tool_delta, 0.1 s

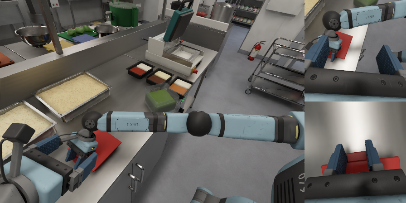R -234 573 255, -35 77 -54, -84 0 55, 39. L -150 330 165, 31 41 86, 93 5 -36, 94. Camera 620, 7 67 73, 99 -11 0

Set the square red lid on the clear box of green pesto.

R504498455497500503490 L500500500
